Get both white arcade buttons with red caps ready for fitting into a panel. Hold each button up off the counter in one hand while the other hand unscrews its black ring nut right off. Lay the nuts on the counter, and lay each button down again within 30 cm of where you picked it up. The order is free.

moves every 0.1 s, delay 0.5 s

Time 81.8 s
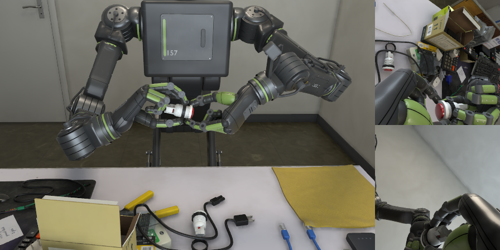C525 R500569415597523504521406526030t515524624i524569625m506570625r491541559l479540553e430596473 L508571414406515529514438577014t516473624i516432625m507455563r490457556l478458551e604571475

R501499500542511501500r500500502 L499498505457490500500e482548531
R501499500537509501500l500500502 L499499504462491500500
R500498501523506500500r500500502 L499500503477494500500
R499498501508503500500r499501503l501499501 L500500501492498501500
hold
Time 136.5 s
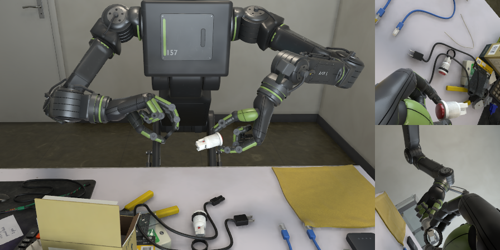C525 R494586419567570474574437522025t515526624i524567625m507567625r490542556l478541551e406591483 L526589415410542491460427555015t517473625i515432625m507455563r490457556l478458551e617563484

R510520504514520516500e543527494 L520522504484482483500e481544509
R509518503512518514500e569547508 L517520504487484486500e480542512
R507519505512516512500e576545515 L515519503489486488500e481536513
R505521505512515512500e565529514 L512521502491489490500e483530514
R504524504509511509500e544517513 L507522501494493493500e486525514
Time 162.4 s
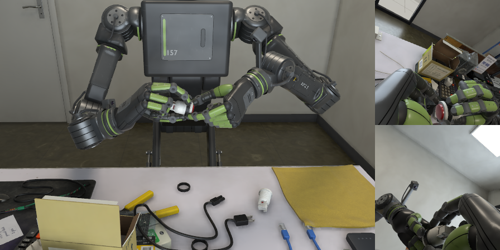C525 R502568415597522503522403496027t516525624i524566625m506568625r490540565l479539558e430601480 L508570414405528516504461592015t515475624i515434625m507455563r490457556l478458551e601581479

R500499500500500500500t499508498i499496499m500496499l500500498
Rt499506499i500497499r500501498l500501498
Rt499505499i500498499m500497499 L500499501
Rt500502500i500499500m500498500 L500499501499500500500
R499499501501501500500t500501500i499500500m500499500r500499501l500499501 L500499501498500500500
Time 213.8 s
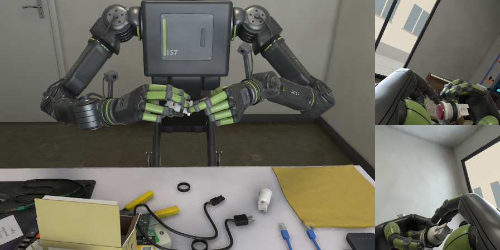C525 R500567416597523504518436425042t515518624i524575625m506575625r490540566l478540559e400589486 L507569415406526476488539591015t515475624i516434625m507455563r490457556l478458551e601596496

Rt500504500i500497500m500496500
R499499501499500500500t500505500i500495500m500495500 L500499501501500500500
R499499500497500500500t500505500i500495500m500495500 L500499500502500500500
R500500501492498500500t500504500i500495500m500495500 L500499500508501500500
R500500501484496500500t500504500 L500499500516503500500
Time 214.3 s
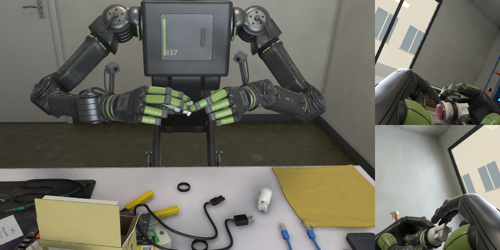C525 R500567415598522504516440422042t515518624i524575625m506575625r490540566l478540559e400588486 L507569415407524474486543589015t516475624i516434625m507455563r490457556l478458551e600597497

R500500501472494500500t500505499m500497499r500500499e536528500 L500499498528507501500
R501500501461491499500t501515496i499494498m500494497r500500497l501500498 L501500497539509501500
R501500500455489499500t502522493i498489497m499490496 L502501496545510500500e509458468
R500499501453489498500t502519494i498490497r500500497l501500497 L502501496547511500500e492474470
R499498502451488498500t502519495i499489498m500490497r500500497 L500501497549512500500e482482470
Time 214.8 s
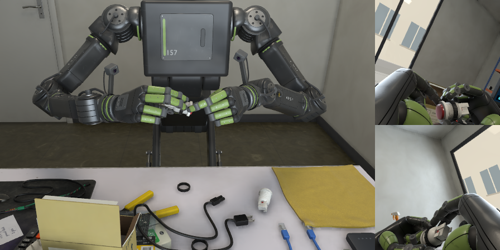C525 R500567416597522504518433428030t515523625i524569625m506569626r490540566l478540559e404593487 L507570415406526477487534593015t516475624i516434625m507455563r490457556l478458551e602594494

R499498502448488499500i499489497r500500497l500500498 L499502498552512500500
R500498502447488499500i499490497r500500497l500500498 L500502499553512500500
R500498502451488499500t502517496i499493498m500493498r500500497l500500498 L500502500549512501500
R499498502460490499500t501514496i499494498m500495498l500501498 L499501500540510501500
R499498502478494500500t500512497i499495499m500496498r500501498l500501498 L499500501522505500500
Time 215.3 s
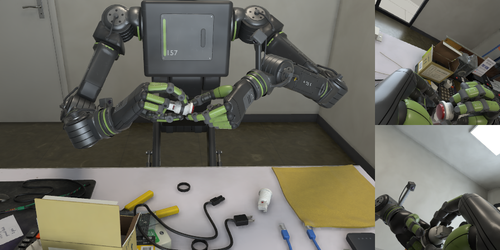C525 R500568415597522503522403500026t515526624i523568625m505567625r490540563l479540556e426597477 L507570414405525516505458591015t517475624i516434625m507455563r490457556l478458551e603576477

R499498502493498501500t500511498m500496499l500501498
Ri499495499r500501498
R500499501500500500500r499501499l500501499
R500499501r499501499 L500500500500500500500
Rt500510498m500496499r499502499
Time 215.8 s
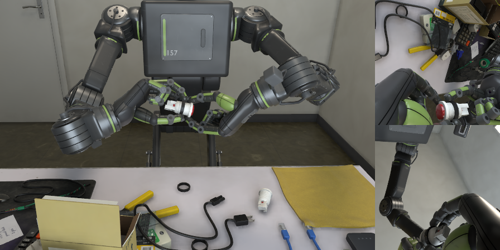C525 R500567415598521503511437577026t515525624i524567625m506567625r490540559l479540553e433583462 L507570414411494545520405526015t517475624i516434625m507455563r490457556l478458551e590570465

Rt500509498i500496499m500497499
Rt500508498
Rt500507498i499497499m500498499
hold
Rt500509498
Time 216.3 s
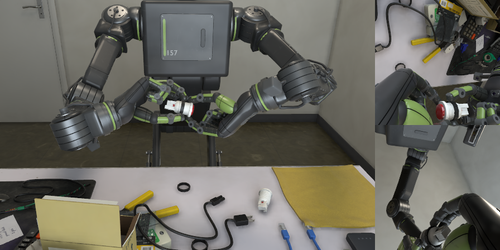C525 R500567415597522503511439578027t515525624i524567625m506567625r490541556l478542551e434583462 L507570415411493545520405524015t517475624i516434625m507455563r490457556l478458551e589570465

Rt500514497i500494499m500495498
Rt501517496i499492498m500494498
R500498502t501517496m500493498 Lt501475492
Rt501515496i499493498m500494498
Rt500507498i500497499m500497499
R499499501501500500500t500499500i500501500m500501500 L500499501498500500500
R499499501507501500500t500498500i500503500m500503500 L500499501493499499500
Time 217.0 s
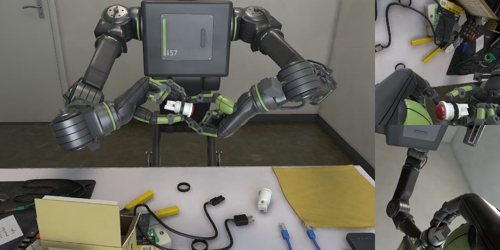C525 R500567415597522503511439578027t515525624i524567625m506567625r490543556l478542551e433583462 L507570415411493545520405524015t517475624i516434625m507455563r490457556l478458551e589570465

R499499502514503501500t500497500i500505500m500505500 L500498501486497499500
R499499502527507501500t500495500i500506500m500507500r500499502l500499502 L500497502472493500500
R500499502543511501500t500495500i500505500r500499504l501498503e488531528 L501496503457490500500
R500499502553512501500t501497500r501497505l501498505 L501495504448488499500
R500499502556513501500t501500500r500499506l500499503 L501495505445487499500
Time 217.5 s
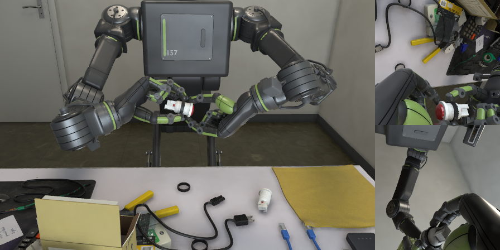C525 R500567415597522504511437577029t515523624i524568625m506567625r490543556l478542551e433583462 L507570415411494545519406526015t515475624i516434625m507455563r490457556l478458551e590570465

R499499501554513501500t500501500 L500495505446488499500
R499499501550512501500r500501503l500500502 L499496506449489499500
R499498500547512501500r500500502 L498497506452489500500
R500498500545511501500r500500502 L499498505455490501500
R500499501536509500500l501500502 L499499504464492500500
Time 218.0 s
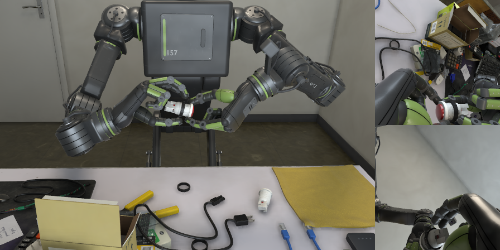C525 R500567416597523504522403514042t515517624i524575625m506575625r490540561l479540555e424597478 L507570414405523523507446584015t515475624i516434625m507455563r490457556l478458551e604577479

R500499501518505500500e479481500 L500501502481495500500
R500499501505502500500
Lt504475492
hold
L500499501
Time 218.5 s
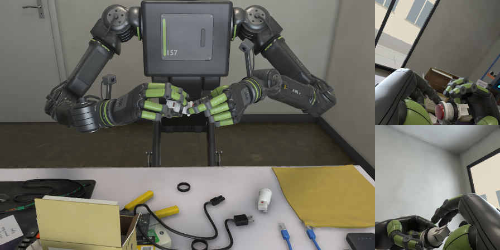C525 R500567416597523504519432429041t515518624i524575625m506575625r490540566l478539558e401590487 L507569415406527479488534593015t515475624i516434625m507455563r490457556l478458551e601596496

Rt500503500i500498500m500497500
R500499501499500500500t500505500i500496500m500495500 L500499501501500500500
R500500501498499500500 L500499500502500501500
R500500501492498500500t500504500i500496500m500495500 L500499500508501501500
R500499501484496500500t500504500i500496500 L501499500516503501500
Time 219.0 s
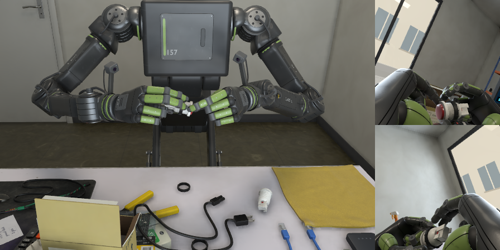C525 R500567416598522503516440422041t515518624i524575625m506575625r490541566l479539559e400589487 L507570415407524473486543589015t516475624i516434625m507455563r490457556l478458551e600598497

R500499501471493500500t500501500i500499500m499500500 L501499498528507500500
R501500501459491499500t500505499i499499500m500497499r500500499 L501500496541510500500
R501500500453489498500t501512497i499496499m500494498r500500497l500500498 L502501496548511500500
R500499501451488498500t502519494i499492498m500490496 L501501497550511500500
R499499502449488499500t502523493i499491498m500488496r500500497l501500497e532486465 L500501497551511500500
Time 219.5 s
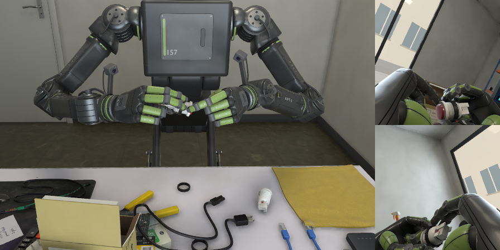C525 R499567416597522503518433428031t515524624i524570625m506569625r490541566l479539559e405594488 L507569415406525477486534593015t517475624i516434625m507455563r490457556l478458551e601595495

R499498502446488499500t502521494i499492498r500500497 L499501498553512501500
R499498502447487499500t502522493i499491497m500487495r500500497l501501498 L499502499553513501500t501475492
R499498502452488499500t502521494i499492498m500488496r500500497l500500498 L499502500548512501500
R499498502463491499500t501519495i499494499m499490497r500500497l500500498 L499502501537509500500
R499498503481495500500t501518495i499495499m499491497l500500498 L500500501519505499500
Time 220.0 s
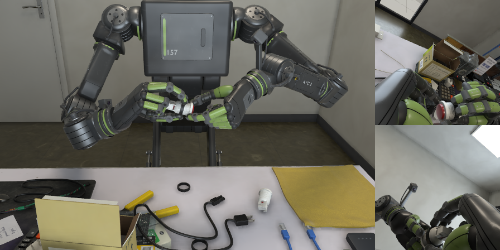C525 R500567415597522503522403503026t515527624i523567625m506569625r490540563l479540557e426597476 L507570414405525517504455589015t517475624i516434625m507455563r490457556l478458551e604574477

Rt500516496m500492497r500501497l500501498
Rt499513497i500496499m500493498l500501498 L500500502500500500500
Rt499512497i500497499m500494498 L500500501
Rt500507499i500498500m500496499
R500499500501500500500t500502500i499500500m500499500r500500501l500500501 L500499500499500499500
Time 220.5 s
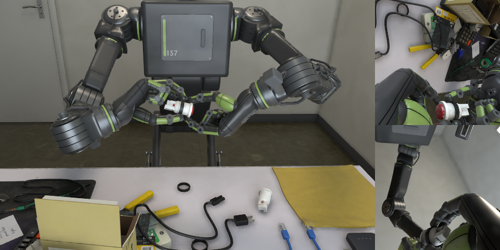C525 R499567415598522503511438577026t516526624i523567625m506568625r490540559l479540554e434583462 L507570415411494545519405525015t516475624i516434625m507455563r490457556l478458551e591568465

R499498501505501500500t500499500i499502500m500502500 L500499501495499499500
R499498502512503500500t500497500i500504500m500504500 L500498502488497500500
R500499502522506501500t500494499i500507500m500507499r500499501l500499501 L500498502477495500500
R501499502538509501500m500506500r500500502l500500502 L501496502461491499500
R500499502551512501500r499501504l501498503e485533535 L501496503449488499500
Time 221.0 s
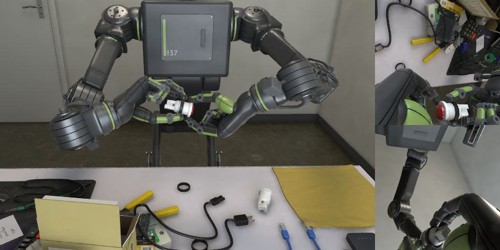C525 R499567415597522504511438578027t516525624i524567625m506568625r490541557l478541551e434583462 L507570415411494545519405524015t516475624i516434625m507455563r490457556l478458551e590568465

R499499502555513501500t500499500r500501504l501499505 L501495505445487499500
R499498501554513501500r500500504 L500495505446488500500
R500499501550512501500r500500502l500500503 L499496505450489500500
R500499500547512501500r500500502 L499497506453489500500
R500499500545511501500l500500501 L499497506455490500500
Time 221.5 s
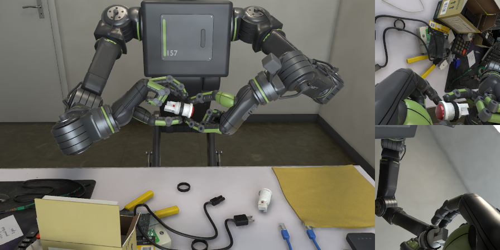C525 R499567415597523504519411540041t516518624i523574625m506575625r490541559l478540554e428594473 L507570414407515533512426566015t516475624i516434625m507455563r490457556l478458551e601572474

R500499501540510501500 L499499505459491500500
R499499501525507500500r500499501 L499500503474494500500
R499499501509503500500 L500501501491497501500
hold
R500499500500500500500
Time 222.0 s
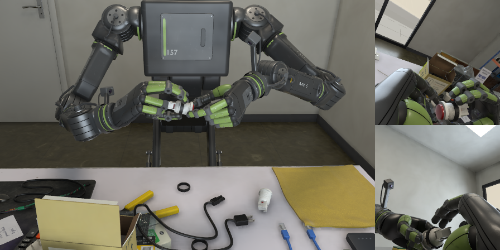C525 R500567416597523504521419446042t516518624i523575625m506576625r490541564l479539559e408596487 L508569415405529488492513599015t516475624i516434625m507455563r490457556l478458551e605589491

R500499501 L500499500500500500500
hold
Rt499504501i501497501m501495500
R500499501499500500500 L500499501501500500500
R500499501497499500500t500505500i500495500m500495500e506508501 L500499501503500500500
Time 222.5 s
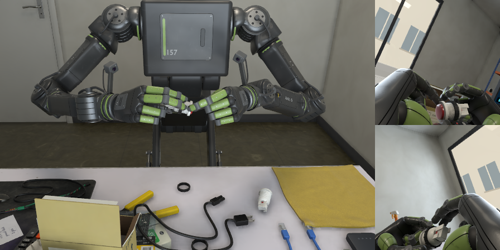C525 R499567416597522503517440422042t516518624i523575625m506576625r490540566l479539559e400589487 L507569415407524473485543589015t516475624i516434625m507455563r490457556l478458551e600597497

R500499501491498500500t500506500i500494500m500495500e515516503 L500499500509502500500
R500500501483496500500t500506499i500496499m500497499 L500499499516504501500
R500499500471493499500t501514497i499493499m500494498r500500498l500500498 L501499498528507501500
R501500501460491499500t502522493i498490497m499490496r500500497l501500497 L501500497540509501500
R500500501455490499500t502520494r500500497 L502501496546510500500e507459468
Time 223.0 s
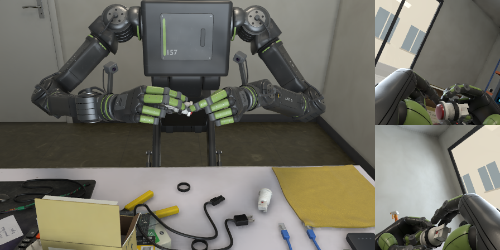C525 R499567416597522503517439422035t515521625i524572626m507571625r490540566l479539559e401590487 L507569415407524473485542590015t516475624i516434625m507455563r490457556l478458551e600597497

R499499501453489498500t501517495i499490497m500490497r500500497l501501498 L501501496548511500500e491475470
R499498502451488498500t501515496i499491498m500491497r500500497l501501498 L500501498549512500500e482482470
R499498502447487499500t501514496i499493498r500500497l500500498 L500502499552512500500
R499498502447487499500t501514497i499494499m500494498r500500497l500500498 L500502499553512500500
R499498502452488499500t501513497i500495499l500500498 L500502499548512501500
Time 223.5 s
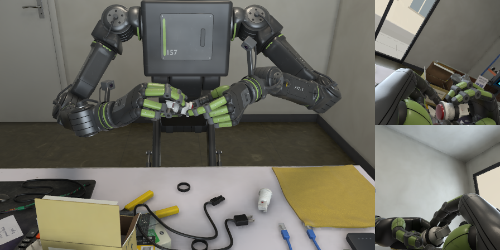C525 R499567415597523503522409465026t515527624i523567625m506568625r490540563l479539557e420600484 L507570414404528498495492600015t516475624i516434625m507455563r490457556l478458551e607579484

R499498502462491499500t501512498m500495499r500501498l500501498 L499502500538510501500
R499498502479495500500t500510498i499496499m500496499l500501498 L499500501521505500500
Rt500509498i499497499r499501498 L500499502
Rt500507499m500497499r499501499l500501499
R499499502500500500500t500506499i500498500m500498499r499502500l500501500
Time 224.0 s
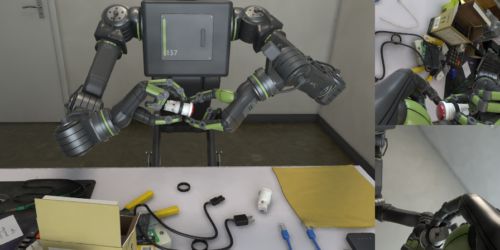C525 R499567415597522503516420558026t515525624i523567625m506567625r490540559l479540554e433587465 L507570414408506539515414549015t516475624i516434625m507455563r490457556l478458551e594570468

R499499501r500501501l500500501
Rt500504499i500499499m500499499
R500499501501500500500t500501500i500499500m500499500r500499500l500499500 L500500501499500500500
R500499501504501500500t500499500i500501500m500501500r500499499l500500499 L500499501496499500500
R500499502511503500500t500497500i500504500m500503500 L501498501489498500500
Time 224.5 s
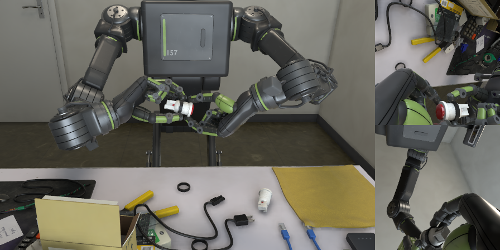C525 R499567415597522503511439578027t515525625i524567625m506567625r490542557l478541551e434583462 L507570415411493545519405524015t516475624i516434625m507455563r490457556l478458551e590569465

R500498502521505501500t500494500i500507500m500507500r500500501l501500500 L500497502478495499500
R500498502537508501500t500494500i500507500r500498503l500500502e492526522 L500497502462491499500
R500499502550512501500t500497500i500504500r500499506l501498505 L501496503450489499500
R500499502555513501500r500500504l500499503 L501495504445488499500
R499498501554513501500t500501500r500499503 L500495505445487500500
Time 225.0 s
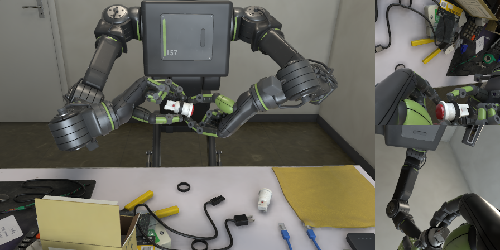C525 R499567415597522503512435575030t515523625i524568626m506568625r490541557l478541551e433585463 L507570415410496544519406528015t516475624i516434625m507455563r490457556l478458551e591570466

R499499500552512501500r500500502l500500502e470513534 L500496506448488500500
R499499500549512501500r500501503 L499496506451489500500
R500499501546512501500r500500502 L499497505454490500500
R500499501541510501500r500500502l501500502 L498499505459491500500
R499498501526507500500 L499500503474493500500
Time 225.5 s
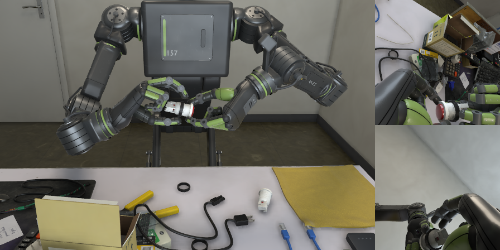C525 R499567416597523504523403501042t515517625i524575625m506575626r490540562l478540555e422599480 L507570414405526516504458591015t516475624i516434625m507455563r490457556l478458551e605578481

hold
Rl500499501
L501500500500500501500
hold
hold
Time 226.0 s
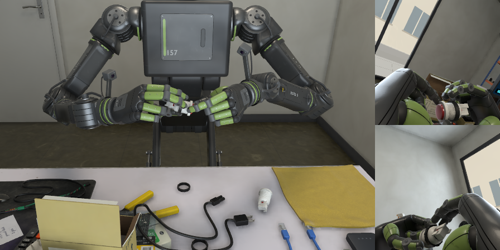C525 R499567416597523504518437424041t515518625i524575625m506575626r490540566l479540558e401590487 L507569415406525475487539591015t516475624i516434625m507455563r490457556l478458551e600597497

R501499501499499500500t500506500i500495500m500495500 L500499500501500500500
R501499501497499500500 L500499500503500501500
R500499501491498500500t500506500i500495500m500495500 L501499500510502501500
R500499501482496499500t500503499i500498499m500499499 L501499500518504501500
R500500501470493499500t501510497i499495499m500495498r500500498l500501499 L500499498530507500500
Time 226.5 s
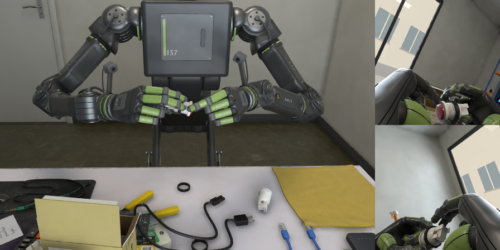C525 R499567415597522503516440422041t515518625i524575625m506575626r490540566l479539559e400590487 L507569415407523473485543589015t516475624i516434625m507455563r490457556l478458551e600598497

R500500501459491499500t501518495i499492498m500492497r500500497l501500497 L500500497541509500500
R500499500454490499500t502524492i498488497m500489496r500500497l501501497 L502501496546510500500e506461468
R500499501452489498500m500488496r500500497 L501501496548511500500e492474470
R499498502451488498500t502523493r500500497l501501498 L500501498549512501500e482480469
R499498502448487499500r500500497l500500498 L499502499552512501500
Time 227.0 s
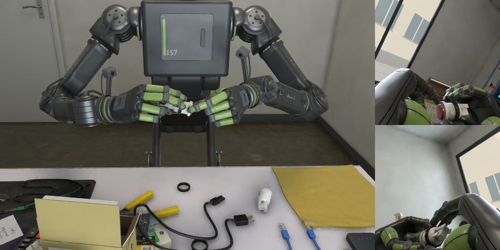C525 R499567416597522504520425437030t515524624i524569625m506570625r490540566l478539559e411598488 L507570415405526482488523597015t516475624i516434625m507455563r490457556l478458551e604589491

R499498502447487499500t502520494i499491498m500489497r500500497l500500498 L499503499552513500500
R499498502452489499500t501517496i500494499m500492498r500501497l500500498 L499503500547512500500
R499498502463491499500t500512497i500496499m500494498r500501497l500501498 L499502500537509500500
R499498502481495500500t500510497i499497499m500496498l500501498 L499501501519505500500
Rt500508498i499498499r500501498
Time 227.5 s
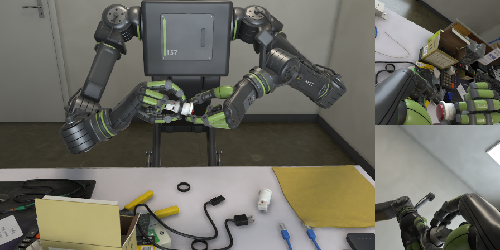C525 R499567415598522503521405523025t515527624i523567625m506568625r490540561l479540555e430594472 L507570414405519525508438578015t516475624i516434625m507455563r490457556l478458551e600574474

Rm500497499l500501499 Lt504475492
Rt500511498i500496500m500496499r499502499
Rt500507499i500497500m500497499r500501500
R500499501501500500500t500501500i500499500m500499500r500499500l500499500 L500500500499499499500
R500499501504501500500t500498500i500502500m500502500 L500499501495498499500
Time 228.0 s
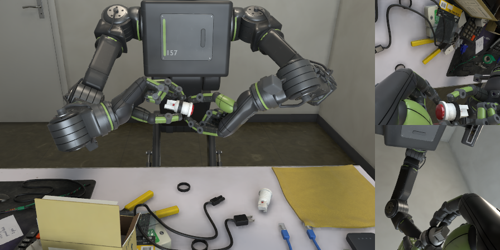C525 R498567415598522503511439578027t516526624i524568625m506568625r490541557l478541552e434583462 L507570415411494545519405524015t516475624i516434625m507455563r490457556l478458551e589570465

R500498502511503500500t500497500i500505500m500504500r500499500 L501499502488497500500
R500498502523505501500t500495500i500507500m500506500r500500502l501500501 L501498502477495500500
R500499502539509501500t499496500i500505500r500499504l501499504 L501496502461491499500
R500499502550512501500m500503500r500499507l500499503 L500495503450488499500
R500498502555513501500l500499505 L500495504446488499500
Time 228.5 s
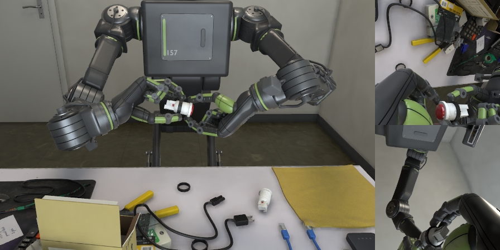C525 R498567415597522504511437577029t516524625i524568625m506568625r490541556l478541551e434584463 L507570415410495544518405526015t517475624i516434625m507455563r490457556l478458551e590570465

R500498501555513501500r500500504 L500495505445488499500
R499499501552512501500l501499504 L500496506448488500500
R499499501549512501500r500500502l500500502 L499497506451489500500t501476492i503523492
R500499500545511501500l500500501 L499498505454490500500
R500499500539510501500 L499499504460491500500
